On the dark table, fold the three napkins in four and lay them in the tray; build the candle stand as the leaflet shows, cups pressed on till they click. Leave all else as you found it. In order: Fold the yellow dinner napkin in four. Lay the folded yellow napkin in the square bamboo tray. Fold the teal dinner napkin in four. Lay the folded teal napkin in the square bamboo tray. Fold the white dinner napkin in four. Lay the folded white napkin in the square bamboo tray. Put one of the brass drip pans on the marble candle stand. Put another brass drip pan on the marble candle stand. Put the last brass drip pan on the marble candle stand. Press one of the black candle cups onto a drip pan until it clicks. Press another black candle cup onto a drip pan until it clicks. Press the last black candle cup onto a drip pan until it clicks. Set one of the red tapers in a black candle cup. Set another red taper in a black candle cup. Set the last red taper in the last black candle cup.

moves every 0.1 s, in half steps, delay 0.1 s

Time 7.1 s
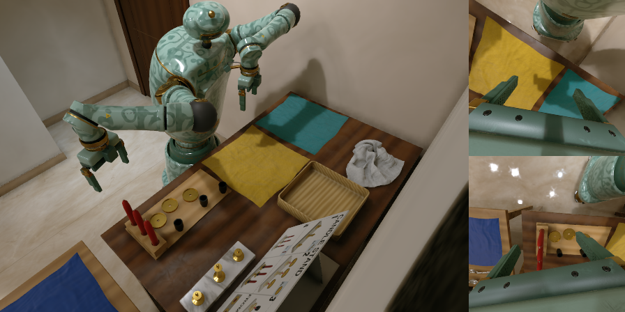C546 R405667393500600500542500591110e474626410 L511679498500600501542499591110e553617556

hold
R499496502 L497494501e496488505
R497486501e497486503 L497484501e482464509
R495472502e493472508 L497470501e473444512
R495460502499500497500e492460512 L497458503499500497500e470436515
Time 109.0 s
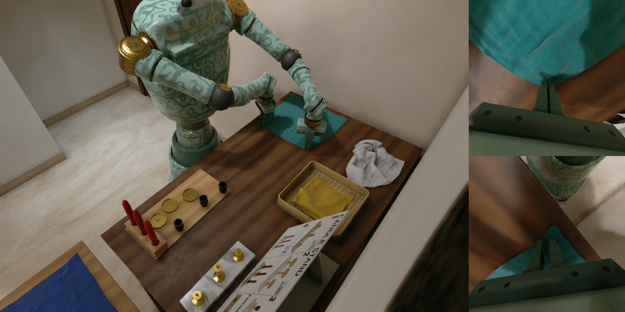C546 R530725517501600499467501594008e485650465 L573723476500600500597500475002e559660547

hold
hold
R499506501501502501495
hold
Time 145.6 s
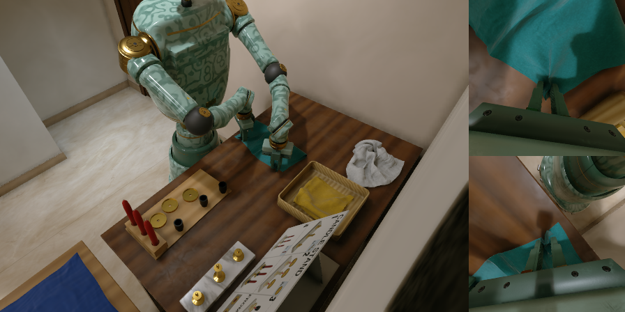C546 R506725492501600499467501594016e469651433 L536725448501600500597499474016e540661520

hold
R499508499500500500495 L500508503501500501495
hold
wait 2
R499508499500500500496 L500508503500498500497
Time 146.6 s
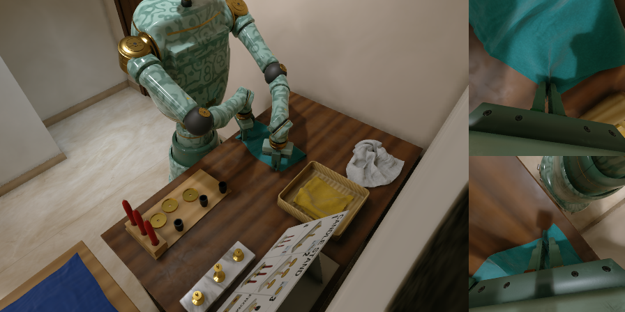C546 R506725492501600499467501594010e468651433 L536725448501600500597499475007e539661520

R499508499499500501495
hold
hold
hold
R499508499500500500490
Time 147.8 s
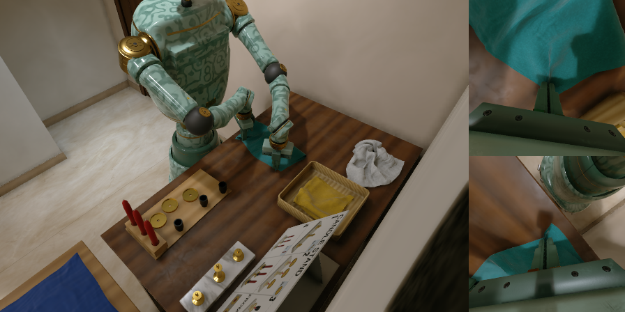C546 R506725491501600499467502594002e469651433 L536725448500600500597500475002e540661520

R500454497 L517452501
R500448494 L517448501
R500450494 L518452499500500500500
R502462496 L516462499
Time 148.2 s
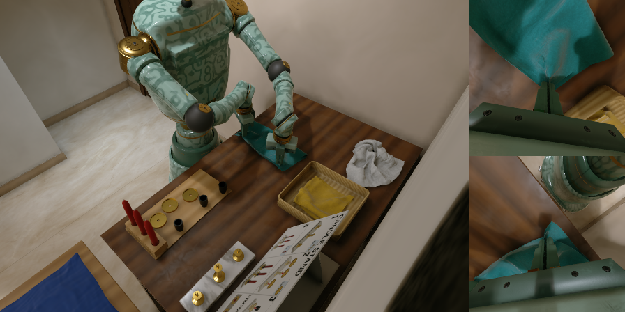C546 R506717490501600498467502594002e470645431 L540716448500600500597500475002e543658521

R501474499 L508476500
L504488502
hold
L500500500
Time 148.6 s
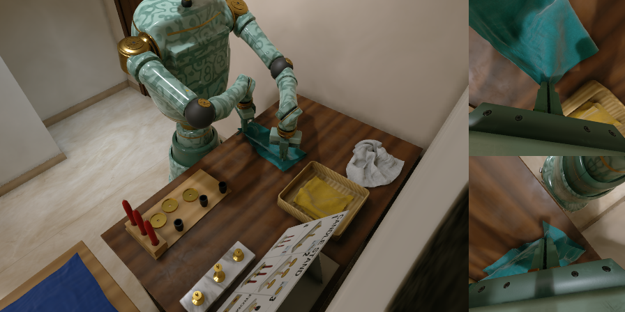C546 R506711490501600498467502595002e471640430 L542711448500600500597500475002e545656521

hold
hold
R497506500
R496514498
R492526497
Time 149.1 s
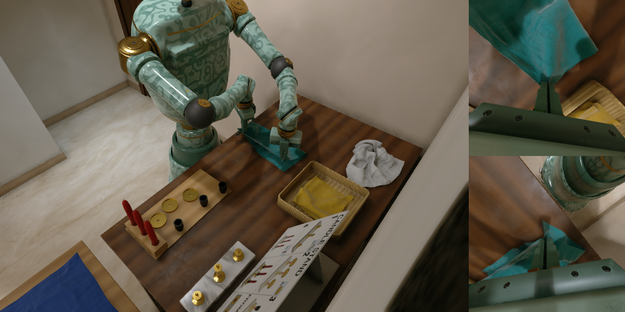C546 R506711490501600498467502594002e471640430 L542711448500600500597500475002e545655521

R489536497
R487542498
R487542498
R490532498
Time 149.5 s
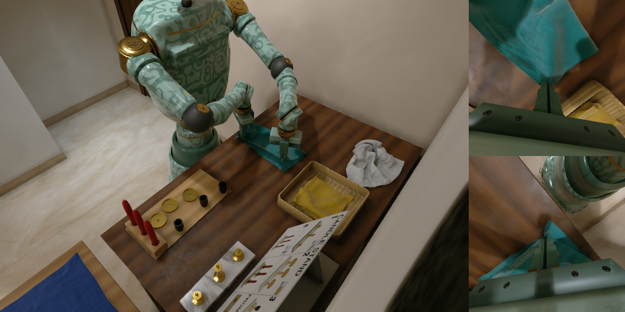C546 R505718489501600498467502594002e469645430 L542711448500600500597500475002e545656521

R492520500501500501534
hold
hold
R500500500
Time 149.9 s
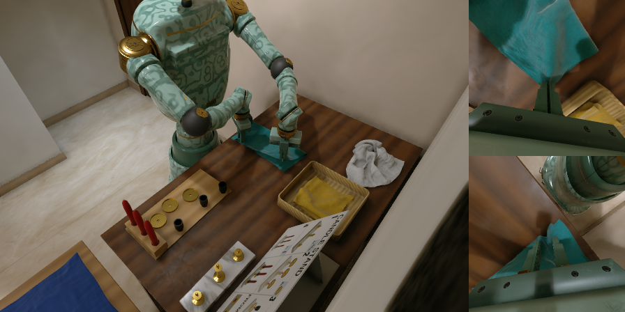C546 R503723489500600499467501594036e467649430 L542711448500600500597500475002e545656521

hold
hold
R500498500
R500492500
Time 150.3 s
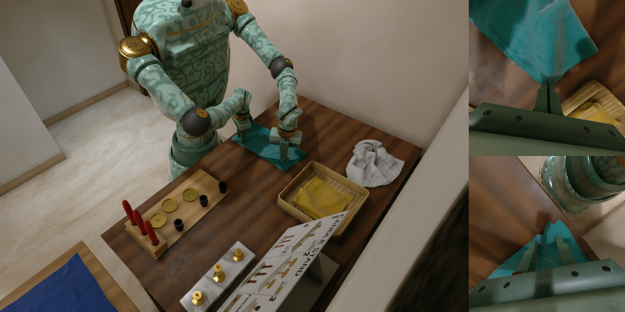C546 R503724488500600499467501594036e467649430 L542711448500600500597500475002e545655521

R500484500
R500474500e500490494
R499466499
R499468499 L499498496
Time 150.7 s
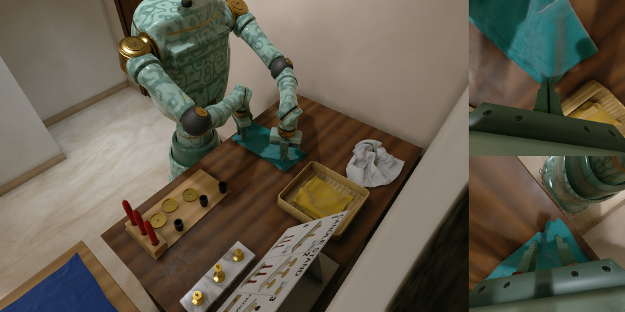C546 R503719488500600499467501594036e467647429 L542711448500600500597500475002e545655521

R500472497 L498498489
R502482493 L497496479
R503492489 L498494472
R508496482 L499492466
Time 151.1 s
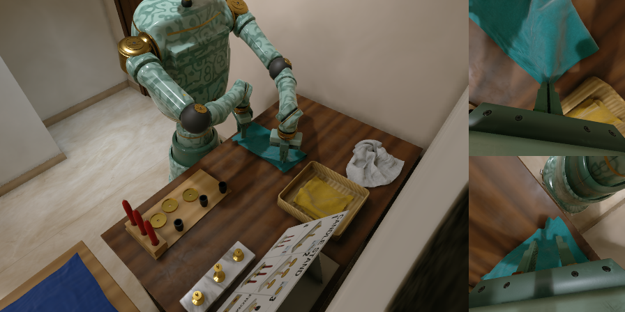C546 R504714487500600499467501594036e467643428 L542710445500600501597500475002e543654518

R512496475 L497492464
R516496470 L497492464
R517498468 L499492463
R514500474 L497492464
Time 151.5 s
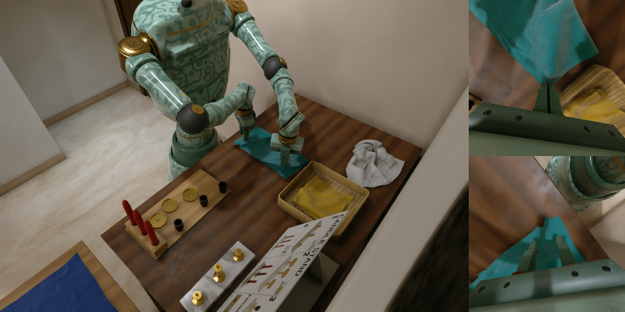C546 R506714481500600499467501594036e466642425 L542709437500600501597500475002e537649510

R508500482 L497492467
R503498492 L497494476
L498496486
hold
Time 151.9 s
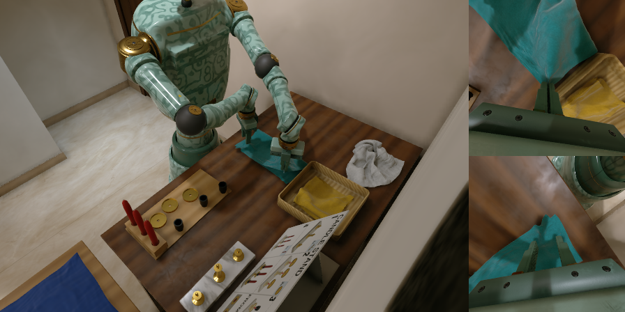C546 R508714478500600499467501594036e464642424 L541708431500600500597500475002e528642501

hold
hold
L500500500
hold
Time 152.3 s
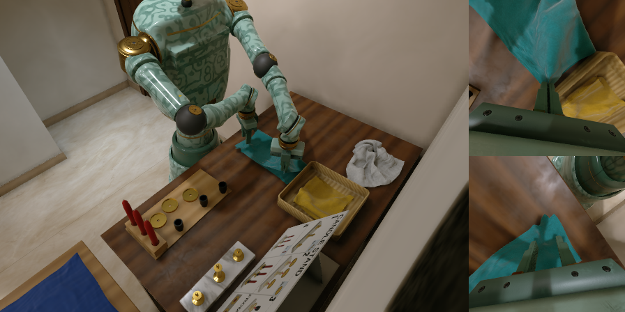C546 R508714478500600499467501594036e464642424 L541708430500600500597500475002e526640500

hold
hold
R504502504
R511504509
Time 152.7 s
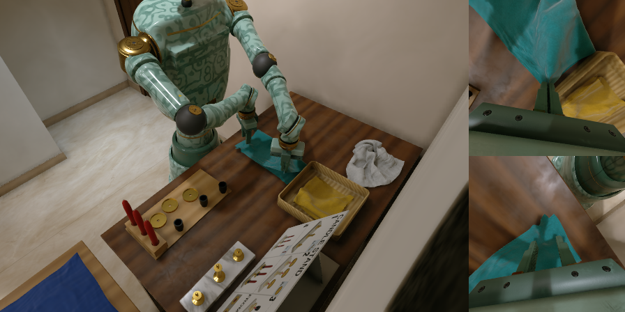C546 R508714478500600499467501594036e464642424 L541708430501600500597500475002e525640500

R519508515
R527512518
R529518520
R525520518
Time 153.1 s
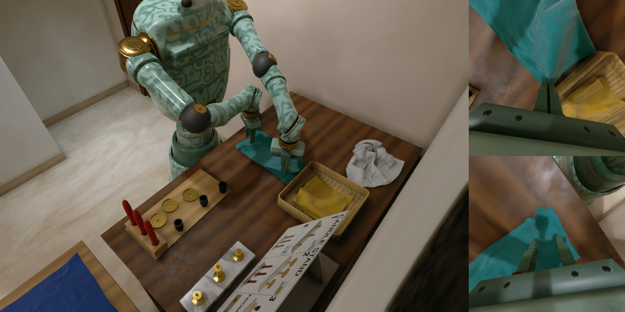C546 R513716481500600499467501594036e467643428 L541708430501600500597500475002e525640500

R518522514
R514524512
R510528508
R505528506
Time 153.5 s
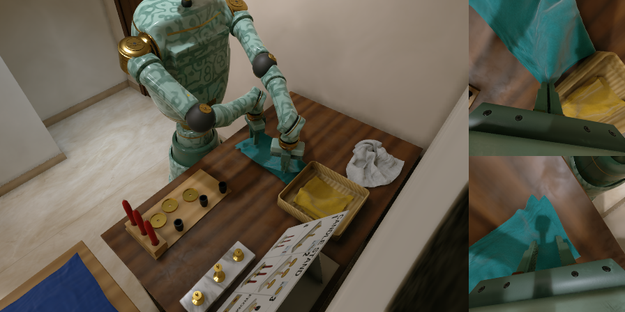C546 R517721484500600499467501594036e470647433 L541708430501600500597500475002e525640500

R503522503
R499514501
R497506503 L500502503
R494504505 L500508506
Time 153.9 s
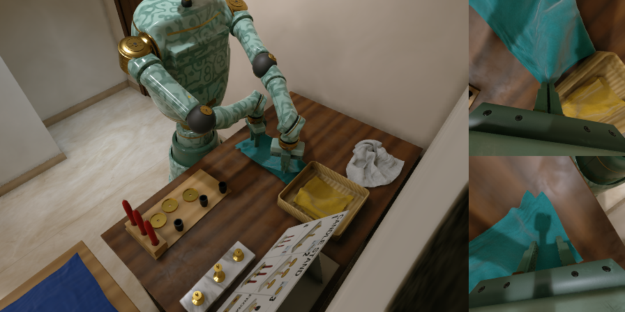C546 R518725485500600499467501594036e470650435 L541708430501600500597500475002e525640500

R488504511 L500514508
R482504513 L498520513
R481504515 L495524515
R481504515 L498526515
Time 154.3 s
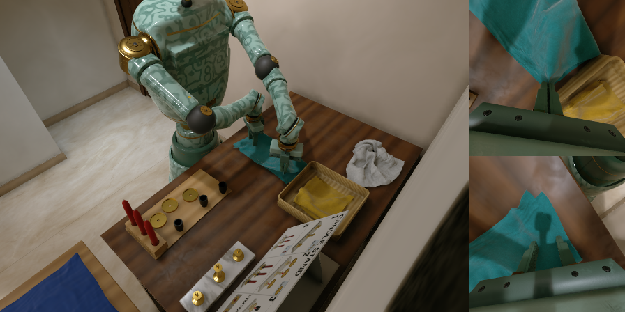C546 R515725487501600499467501594036e470650435 L541712432501600500597499475002e528644502

R481504518 L497526514
R481504518 L495526513
R479504516 L495526513
R481504515 L498524510
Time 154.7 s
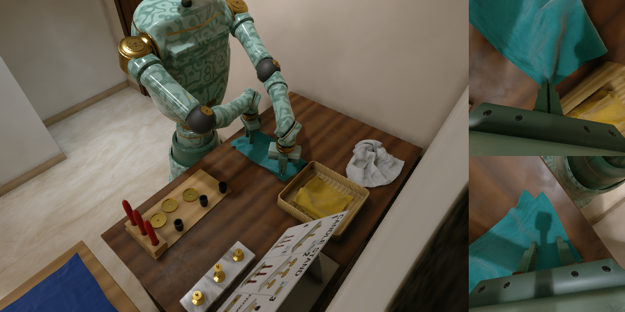C546 R512725490501600499467501594036e470650435 L540718435500600500597500475002e530649506

R485504511 L500518508
R491504508 L498510504
R494504505 L497504503
hold
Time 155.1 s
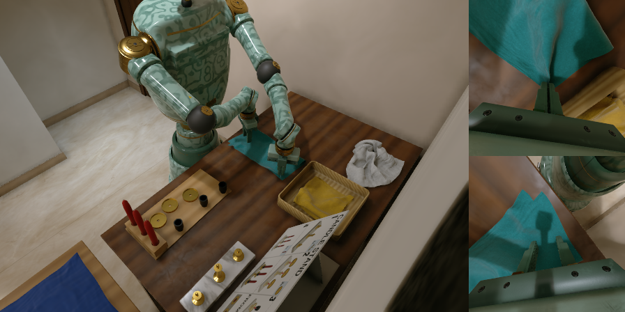C546 R510725492501600499467501594036e470651435 L540721437500600500597500475002e530651507

hold
L500500500
hold
hold
R497500500 L499506501
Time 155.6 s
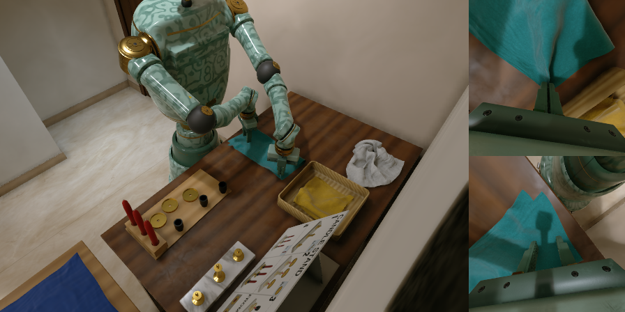C546 R510725492500600499467501594036e470651435 L540721437500600500597500475002e530651507

R497492500 L497514503
R499484501 L497514503
R500478500 L497508503500500500518
R497478494 L500504503
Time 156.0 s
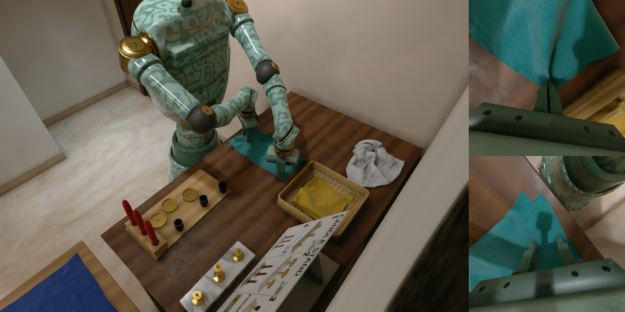C546 R509724492500600499467501594036e471650435 L539724437500600500597500475002e529652507

R494480484 L501502501500500500529
R491474470 L504500499
R488466460 L506496497
R489472464500494500500 L506486500
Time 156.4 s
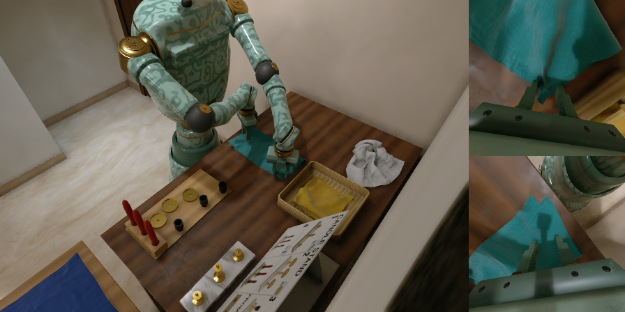C546 R508719489500600499467501594036e469646431 L540724437500600500597500475036e529652507

R494486473500488500500 L504478502
R497494479500482500500 L508480509
R498496480500480500500 L513482520
R498496483500478500500 L524478538
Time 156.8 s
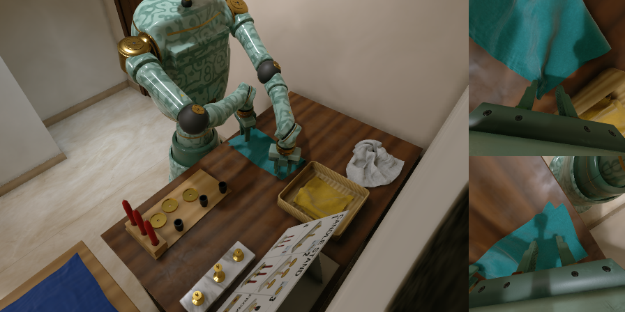C546 R507715482501600499459501591036e466643426 L541721438500600500597500475036e532652508

R498496486500478500500 L533472551e565516560
R499496487500478500500 L534472555e561510561
R499498487500478500500 L530474557
R499498490500480500500 L522482551501506501500
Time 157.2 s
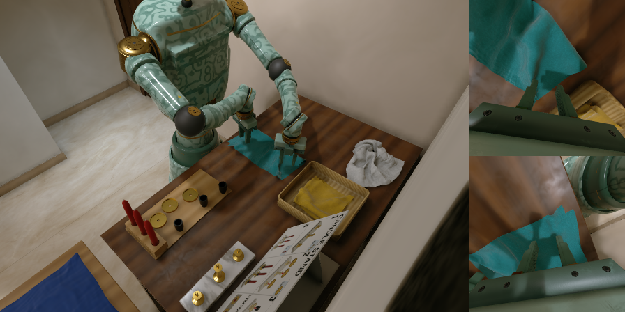C546 R507714478501600499445501583036e463642423 L548715447501600500597499475036e544656520

R499498493499480499500 L516490545500510500500
R500498494499480499500 L512496540500516500500
R499500496500480500500 L508498541501522501500
R499500499500484500500 L507498540501526501500
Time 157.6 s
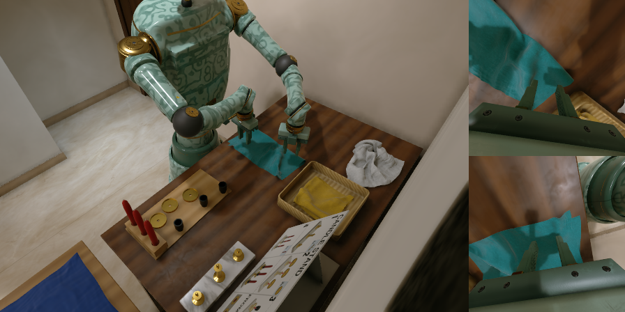C546 R507714477501600499432502574036e462642422 L551713457501600499595499468036e552658530

R500498500500490500500 L502498538500526500500
R504498496 L500498538500524500500
R510500491 L495500539501524501500
R518500481 L491500538501524501500
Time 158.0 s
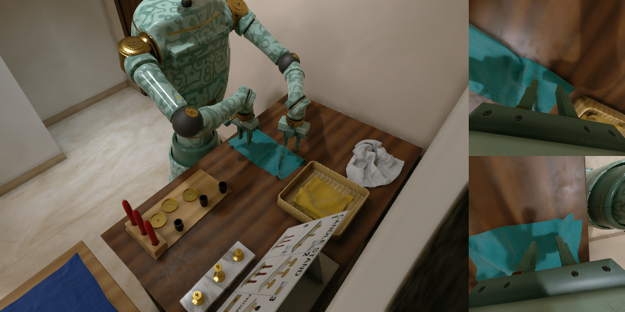C546 R507714476501600499426501568036e462642422 L552713466500600499587499450036e556659539

R525500474 L487500536500524500500
R530498470 L481500536500522500500
R531498469 L476500539501518499500
R531500469 L467502544503510500500
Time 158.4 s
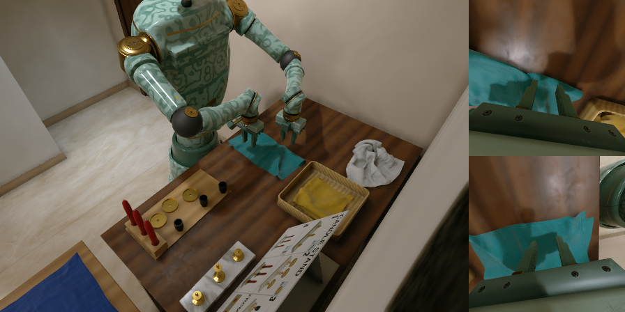C546 R512714471501600499427501568036e462642422 L550713474500600499577499436036e558661546

R527500470 L460504545501504501500
R521500478 L466504534
R515498487 L478502523
L488502511
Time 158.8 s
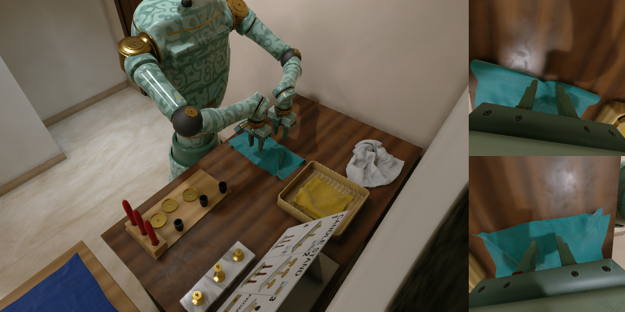C546 R518714464501600499427501568036e462641422 L542713483500600500573500432036e559662553

L496500504
hold
R499500499
R499500499500500500503 L500500500500500500503
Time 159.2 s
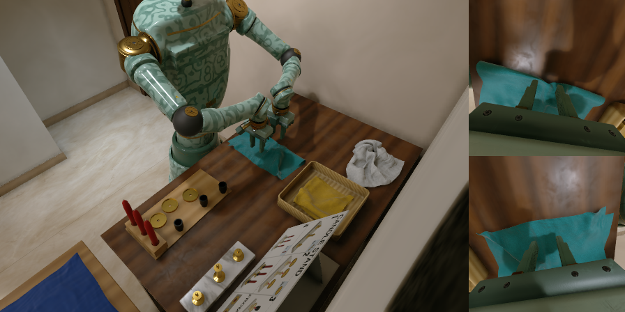C546 R519714464501600499427501568036e462641422 L541714484500600500573500432036e559662554

R500504500 L497502497499500501500
R504508502 L495506494
R507512502 L491512490496500504500
R508518500 L489516488494500505500
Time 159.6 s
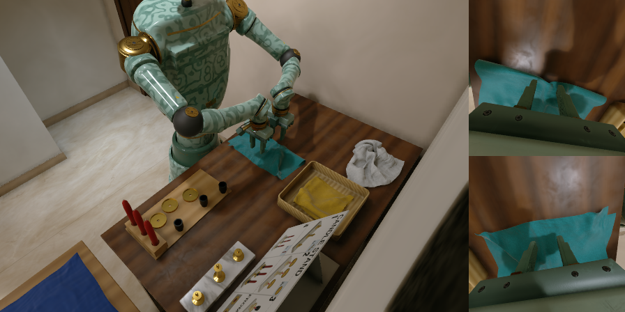C546 R520715464501600499427501568039e462642423 L540715483499600499573500432039e559663554

R508522500 L489520488491500505500
R507524502500500500503 L489522488490500507503
R503524500 L490524492491500508500
R501524501 L493524495493500507500
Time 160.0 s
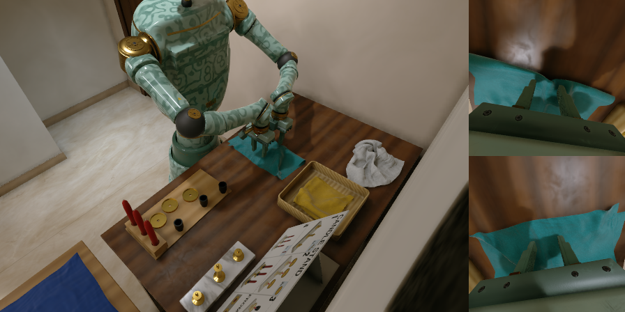C546 R521720464500600499426501568042e463645425 L538719481494600493573500432042e556666555

R501524501 L497524497
R500522500 L499522499
R499516499 L499516501
R499510501 L499510501
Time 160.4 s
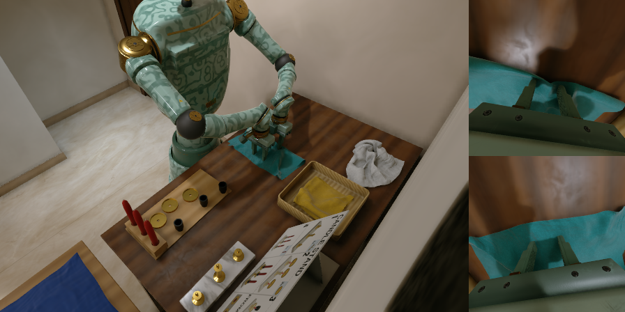C546 R522725464501600499426501568042e463648427 L537725480491599491573500432042e554669557

hold
hold
R499508501500500500495 L500506500501500501495
hold
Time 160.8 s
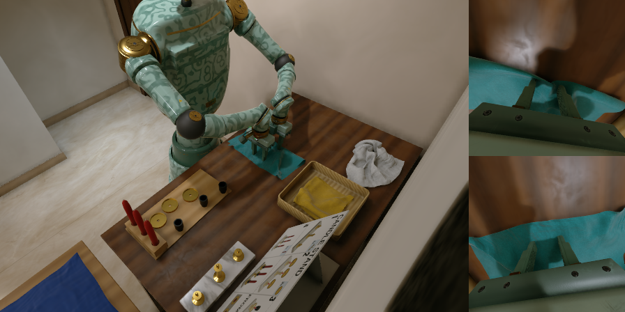C546 R522725464501600499426501568041e463649427 L537725480491599490573500432041e554670557

R499508499 L499506501500500500500
hold
R499508499500502500495 L499506501500500500495
hold
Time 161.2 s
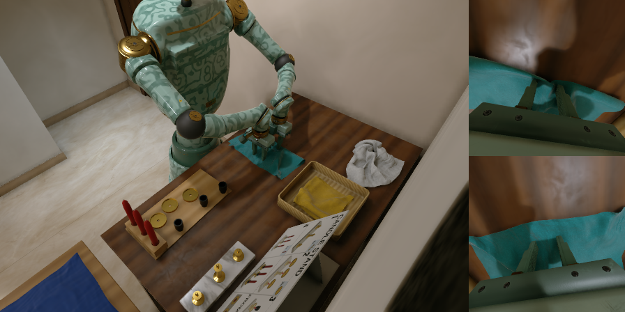C546 R522725464501600499426501568033e463649427 L537725480492599490573500432033e554670557

R499508499500500500496 L501506501501500501496
hold
R499508499500500500495 L500506500500500500495
hold
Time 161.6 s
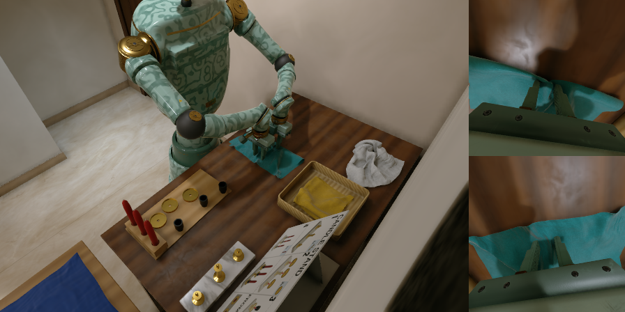C546 R522725464501600499426501568025e463649427 L537725480491599490573500432024e554670557

R499508499500500500495 L500506503500500500496
hold
R499508499500500500495 L500506500501500501495
hold
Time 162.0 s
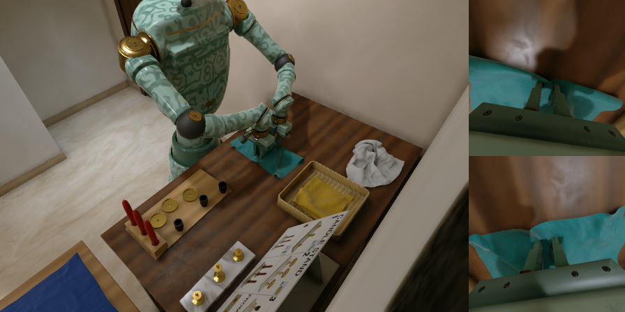C546 R522725464501600499426501568016e463649427 L537725480491599490573500432016e554670557

R500508497500500500495 L501506501500500500496
hold
R500508497500502500497 L501506501500500500496
hold
